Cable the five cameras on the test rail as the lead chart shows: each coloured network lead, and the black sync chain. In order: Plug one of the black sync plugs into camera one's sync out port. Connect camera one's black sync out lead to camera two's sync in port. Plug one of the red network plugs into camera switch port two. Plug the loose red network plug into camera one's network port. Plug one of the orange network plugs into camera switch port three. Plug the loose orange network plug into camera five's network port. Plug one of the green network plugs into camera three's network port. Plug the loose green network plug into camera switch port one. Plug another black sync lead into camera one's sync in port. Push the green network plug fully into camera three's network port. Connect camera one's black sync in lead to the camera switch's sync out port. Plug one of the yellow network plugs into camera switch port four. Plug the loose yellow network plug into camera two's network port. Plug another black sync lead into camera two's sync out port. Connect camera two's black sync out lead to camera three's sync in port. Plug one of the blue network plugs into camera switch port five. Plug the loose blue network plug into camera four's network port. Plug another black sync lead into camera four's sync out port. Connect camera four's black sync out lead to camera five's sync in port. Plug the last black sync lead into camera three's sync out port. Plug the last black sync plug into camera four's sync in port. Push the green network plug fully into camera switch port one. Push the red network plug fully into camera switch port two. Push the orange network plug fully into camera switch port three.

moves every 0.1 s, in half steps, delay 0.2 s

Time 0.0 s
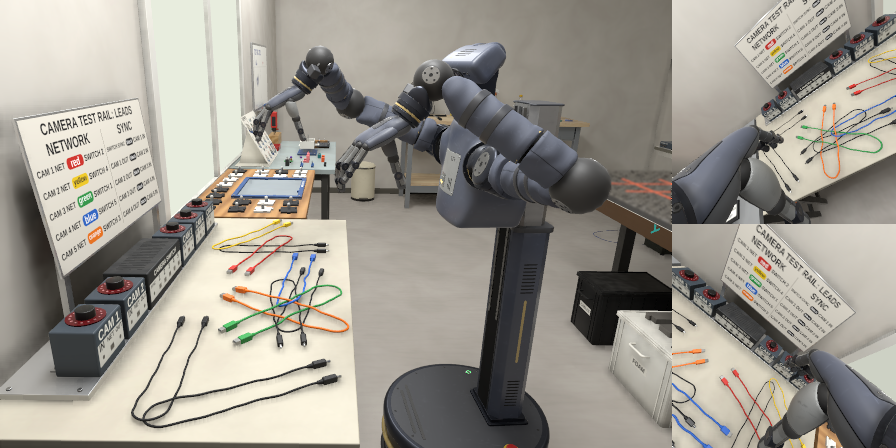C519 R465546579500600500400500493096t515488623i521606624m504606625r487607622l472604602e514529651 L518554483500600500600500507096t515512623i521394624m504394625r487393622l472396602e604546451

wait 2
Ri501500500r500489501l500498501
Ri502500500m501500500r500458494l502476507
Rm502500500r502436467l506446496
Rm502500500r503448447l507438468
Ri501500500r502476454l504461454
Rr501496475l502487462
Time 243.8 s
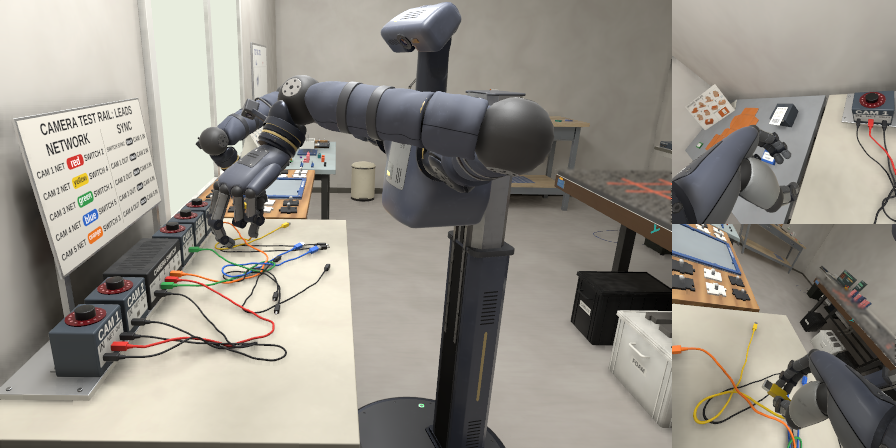C519 R437596591495600505571500570009t516537623i523561625m506560624r490543556l478542551e467525630 L465561426495600505568500573034t515477624i524429625m507428625r490460566l478461560e555520402

R482512403500454500500e474488405
R480516400500456500500
R480522400498456501500
R481534401498458501500
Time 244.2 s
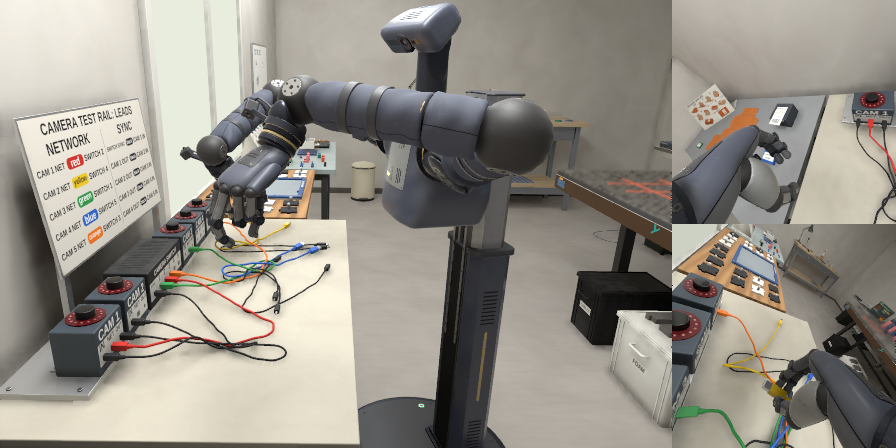C519 R433598570494600503543499590009t516537623i523561625m506560624r490543556l478542551e460522610 L465560426495600505568500573034t515477624i524429625m507428625r490460566l478461560e555520402

R481546406498460501500
R481554415498466501500
R477554428498472501500
R471548454500480500500
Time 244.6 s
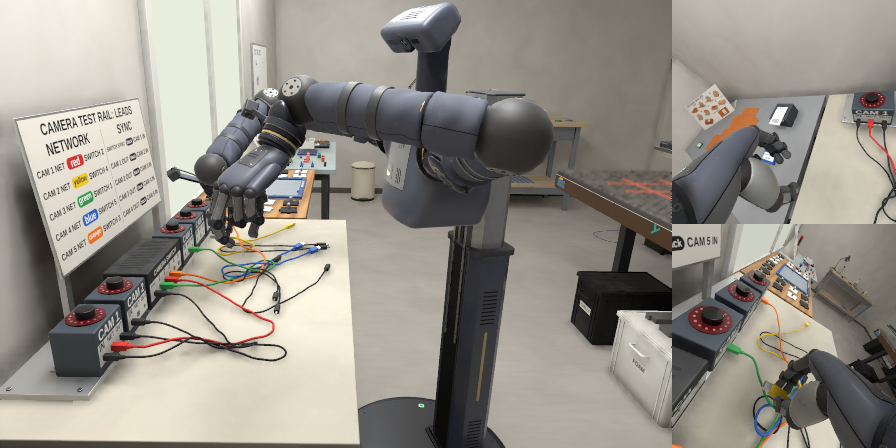C519 R428606548494600501514500599009t515537623i522561625m506561624r490543556l478542551e457527591 L465560426495600505568500573034t515477624i524429625m507428625r490460566l478461560e555520402

R464540479499488503500
R466526496
R471510502
R483502502500500500500t503521491m499488494
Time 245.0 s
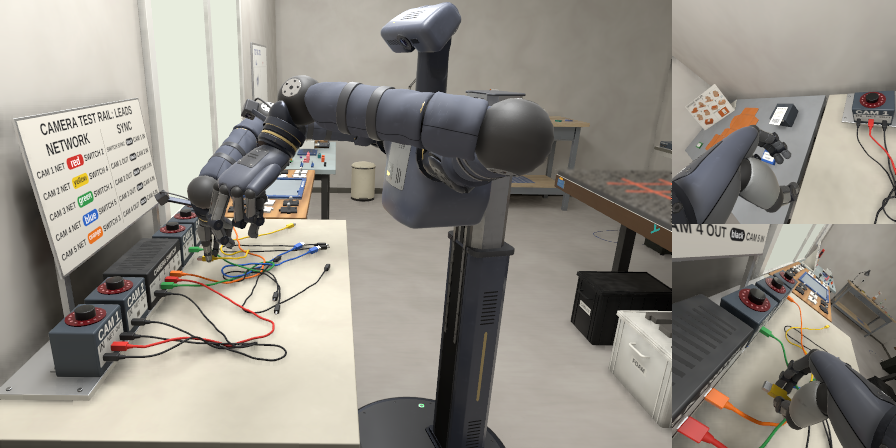C519 R422616539493600500501500600009t515537623i522561625m506561625r490543556l478542551e457535579 L465561426495600505568500573034t515477624i524429625m507428625r490460566l478461560e555520402

hold
hold
hold
hold
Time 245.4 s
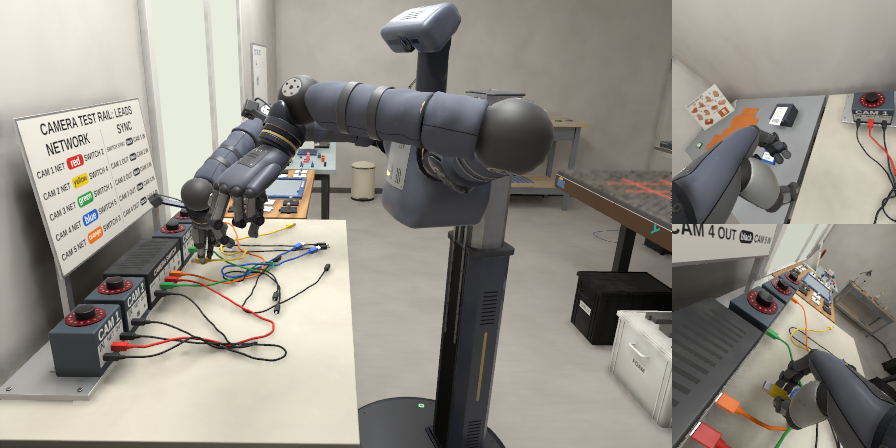C519 R419617540493600500501500600009t515537623i522561625m505561624r490543556l478542551e457537577 L465560426495600505568500573034t515477624i524429625m507428625r490460566l478461560e555520402

hold
hold
hold
hold
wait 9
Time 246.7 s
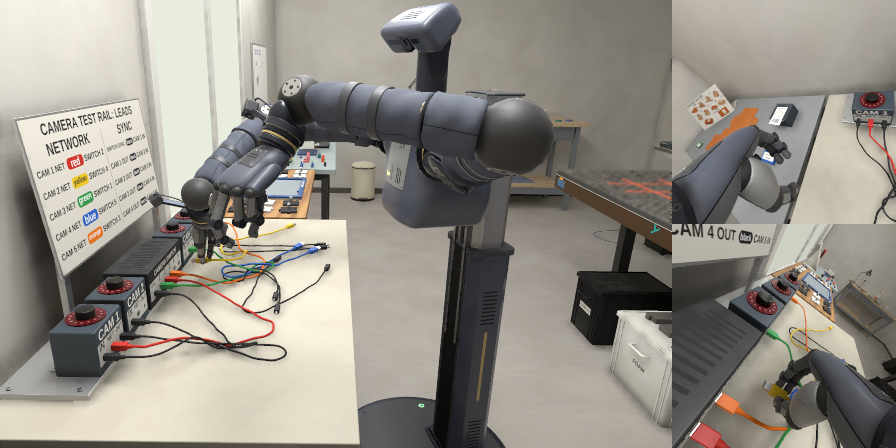C519 R419617540493600500501500600009t515537623i522561625m505561624r490543556l478542551e457537577 L465560426495600505568500573034t515477624i524429625m507428625r490460566l478461560e555520402

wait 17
R485510497504498500500
R468522495507498501500
R463524495504498500500
R463518499
R469510501
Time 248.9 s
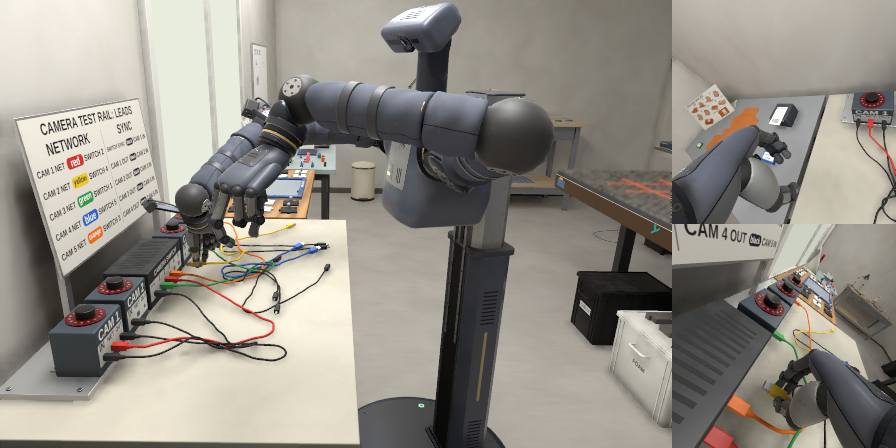C519 R414620539493600503500497600009t515537623i522561625m505560624r490543556l478542551e458540573 L465560426495600505568500573034t515477624i524429625m507428625r490460566l478461560e555520402

R478504501
R484502500
R485500501e502516495
R485500501e501520497
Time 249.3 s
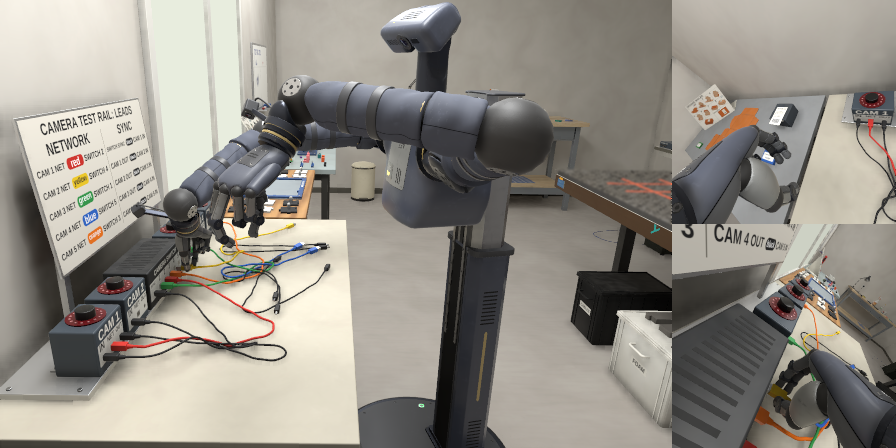C519 R408622539494600503500497600009t515537623i522561625m505560624r490543556l478542551e459544569 L465560426495600505568500573034t515477624i524429625m507428625r490460566l478461560e555520402

R487500500e502516495
R491500500501500502500t504522491i499488495
hold
hold
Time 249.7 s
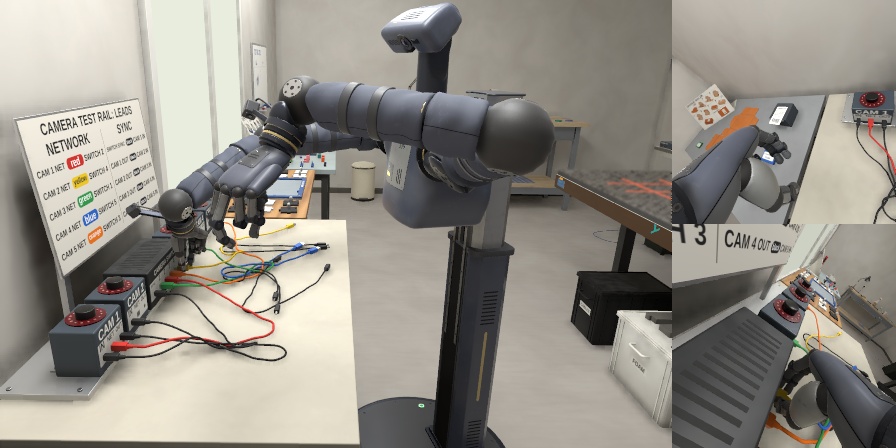C519 R406622539494600503500497600009t514537623i522561625m505561624r490543556l478542551e459548568 L465560426495600505568500573034t515477624i524429625m507428625r490460566l478461560e555520402

hold
R490498499500502500500t505527487i498486494m500486493
R485500497500504500500t506530485i498484493m500485492
R482500496499506503500t507532484i498482493m500483492e507522480
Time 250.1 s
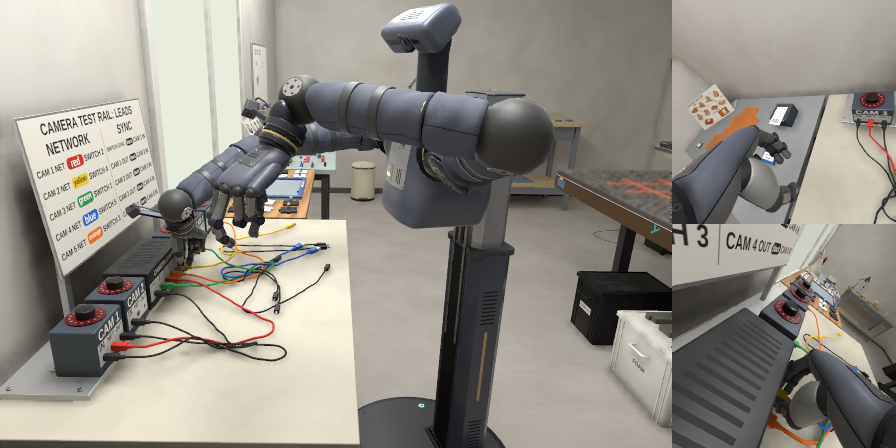C519 R406622539493600503500497600009t514536623i523560624m505560624r490543556l478542551e460548568 L465560426495600505568500573034t515477624i524429625m507428625r490460566l478461560e555520402

R478500498499504503500
R474502498499502503500
R473502496t506532484i498482493
R478502496
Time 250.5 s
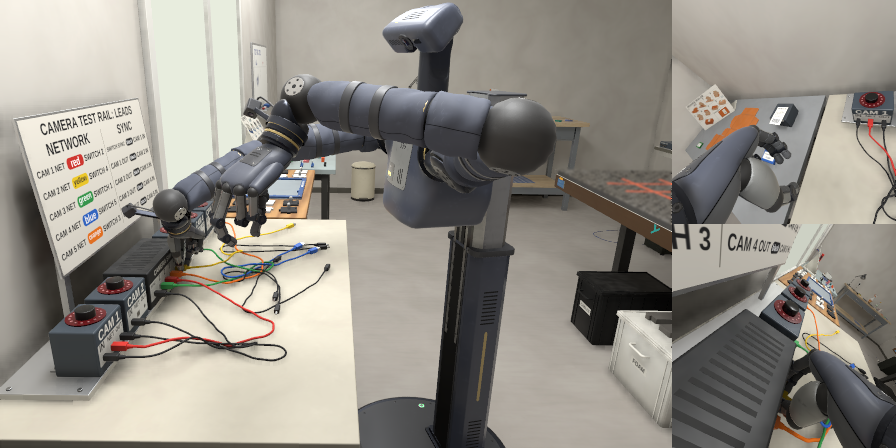C519 R404622539494600503503497600008t514537623i523560625m507561624r490543556l478542551e461551564 L465560426495600505568500573034t515477624i524429625m507428625r490460566l478461560e555520402

R478502496499500503500
L494504497
hold
hold
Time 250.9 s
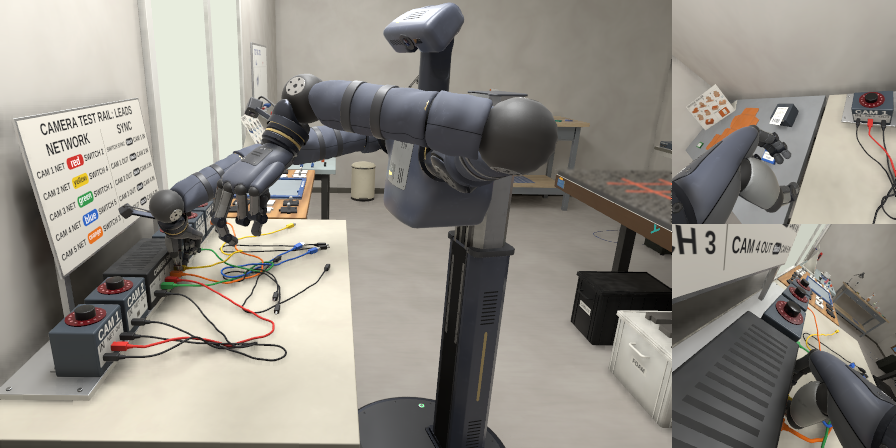C519 R403622539494600504505496600008t511538622i523561625m507562625r490543556l478542551e463554560 L466560427495600505568500573034t515477624i524429625m507428625r490460566l478461560e555520402

hold
R493500499t504517494i499491497m499490496e490502519
R503498501t501500500i500499500m500499500e482492539
R503492501t499499500i500502500m500501500e486490533
R504486503t499498500i500503500m500503500 L496500502
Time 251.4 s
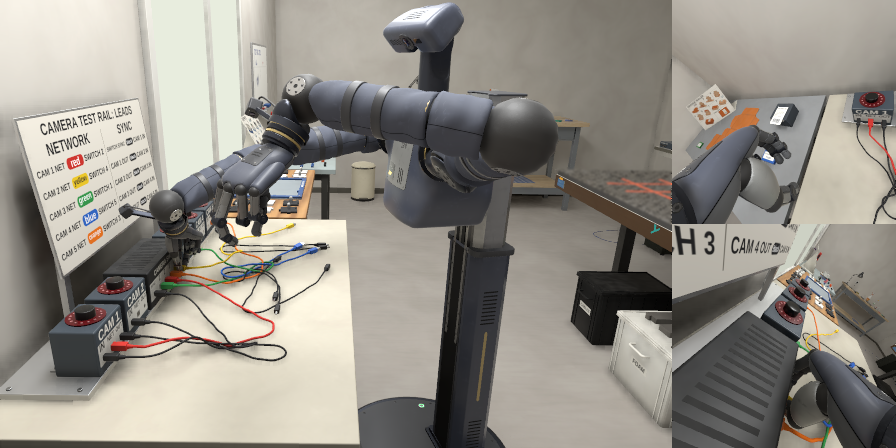C519 R403622539494600504505496600008t512538622i523561625m507562625r490543556l478542551e462554562 L466560426495600505568500573034t515477624i524429625m507428625r490460566l478461560e555520402

R504474500t500497499i500504499m500504499
R509462500t501490500i500508500m500508500r500499502l500499501 L503498501
R521452500t502488501r500497503l501497503
R537448505t503490502r500499505l501498505
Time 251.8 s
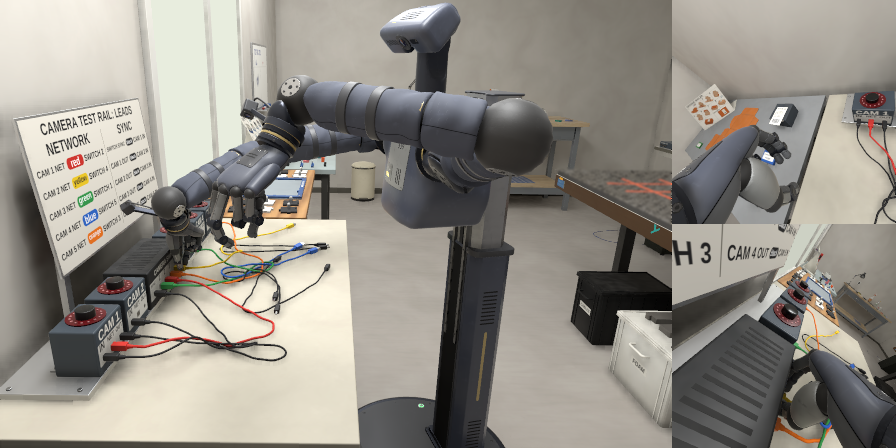C519 R404619539493600503504497600014t511535623i523564625m507565625r490543556l478542551e460551567 L464560426495600505568500573034t515477624i524429625m507428625r490460566l478461560e555520402

R554450525500510500500m499501500r500499503l500499503e483452566
R567460553500520500500r500501505l500500502e485442578 Le498498501
R561474576499530498500t501499500r500499505l500500502e493438583
R551486591499538498500r500499505e498442576
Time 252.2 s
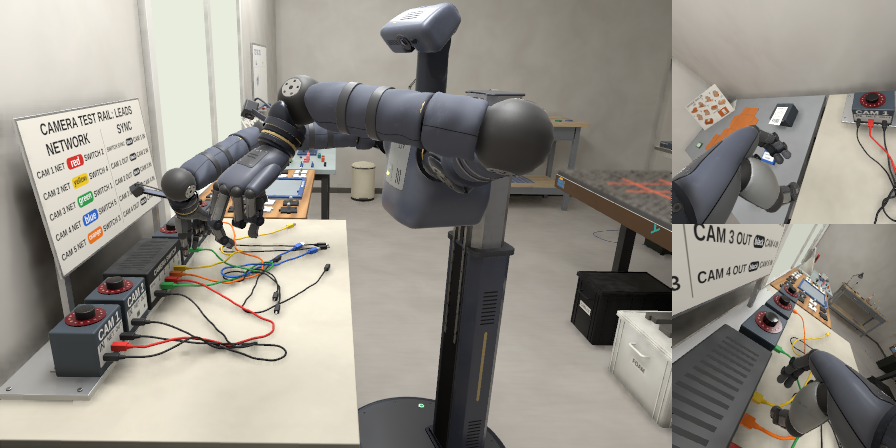C519 R411609541493600503506497600033t514523624i523571625m507571625r490541560l479539555e457543577 L465561426495600505568500573034t515477624i524429625m507428625r490460566l478461560e555520402

R541494594501542497500e506444570
R539496593501544497500l500500502e508464573
R537498589499546498500e510486581
R536498587499548498500e513494584
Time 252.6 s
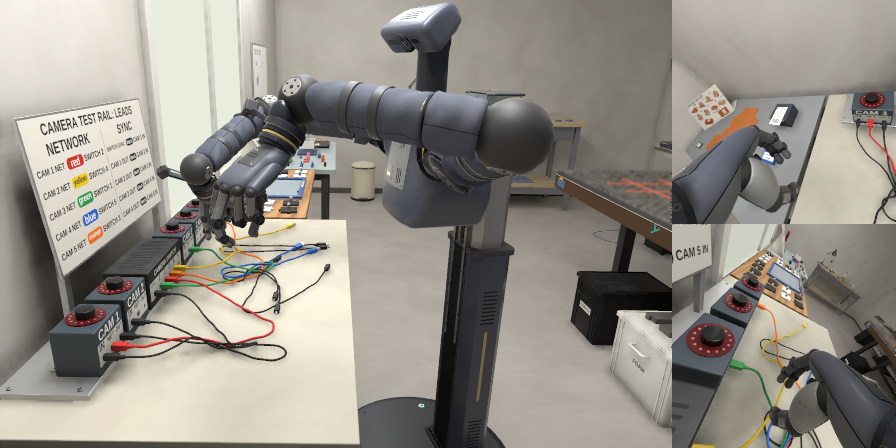C519 R423605559493600505531497595034t515522624i523571625m506571625r490540566l478539557e456530594 L465560426495600505568500573034t515477624i524429625m507428625r490460566l478461560e555520402

R538500587499550498500l501500501e517498582
R537500585499550498500l501500501e522500583
R536500583499548498500e528498582
R535500581500548500500e532500580
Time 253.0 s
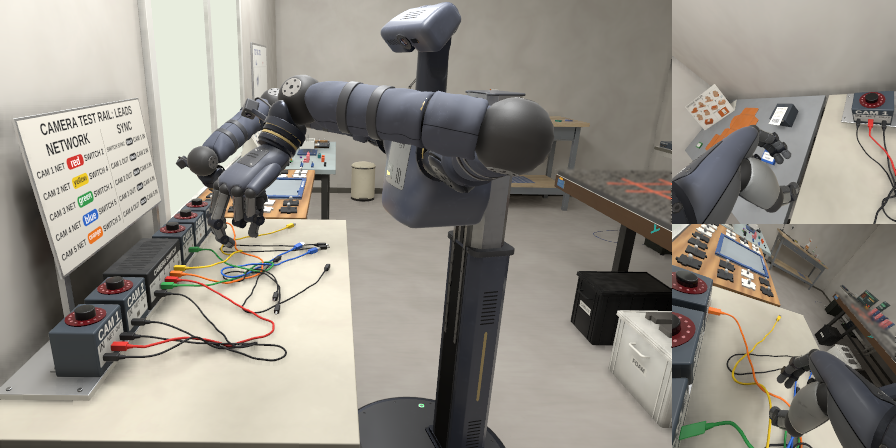C519 R431604577495600506562498579034t515522624i523571625m506571625r490540566l478539559e459528612 L465560426495600505568500573034t515477624i524429625m507428625r490460566l478461560e555520402

R534500579500548500500
R533500582500550500500
R535502581500550500500
R534502579500548500500
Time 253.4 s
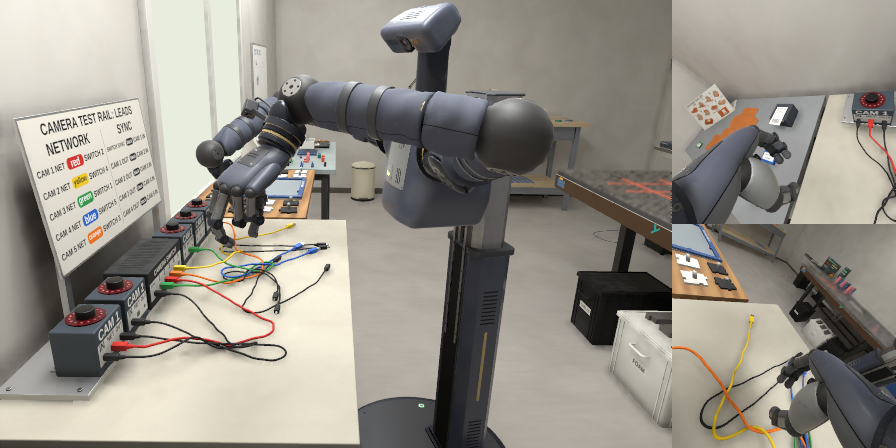C519 R438604595497600507586499552034t515522624i523571625m506571625r490540566l479539559e466528630 L465560426495600505568500573034t515477624i524429625m507428625r490460566l478461560e555520402

R534502579500548500500
R535502581500548500500
R536504583500548500500
R537506585500546500500
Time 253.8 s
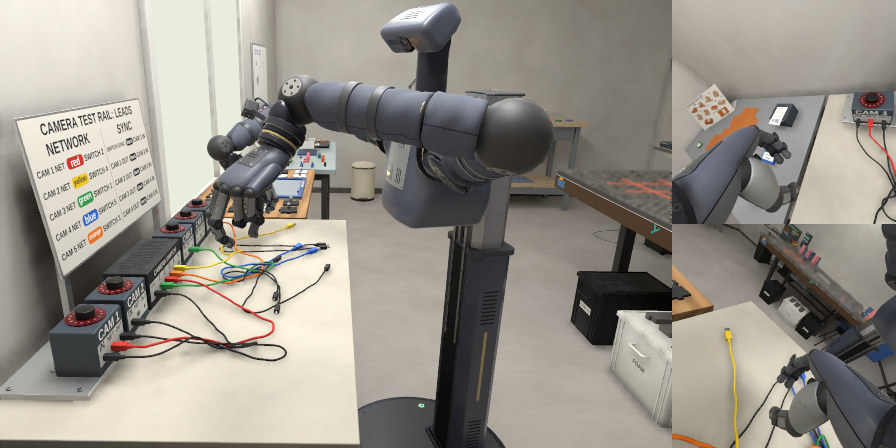C519 R446605612499600507599499517034t515522624i523571625m506571625r490540566l479539559e478530647 L465560426495600505568500573034t515477624i524429625m507428625r490460566l478461560e555520402

R536508587500544500500
R536510587500544500500
R538518587502544499500
R538524587502540499500
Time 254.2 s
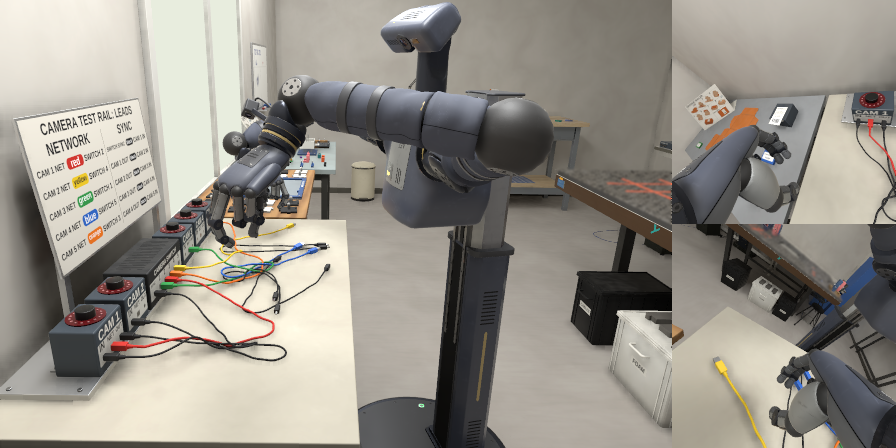C519 R453606631502600506598500483034t515522624i523571625m506571625r490540566l479539559e493534661 L465560426495600505568500573034t515477624i524429625m507428625r490460566l478461560e555520402

R533536578501534502500
R527546563501528502500
R515552535502518499500
R504552512502508499500
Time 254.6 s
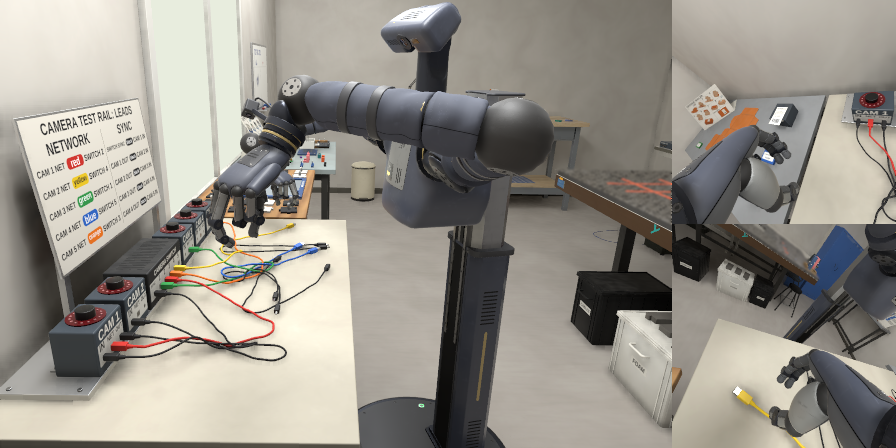C519 R461611649503600506589500454034t515522624i523571625m506571625r490540566l479539559e507540668 L465560426495600505568500573034t515477624i524429625m507428625r490460566l478461560e555520402

R497542499
R499530498
R500514500
hold
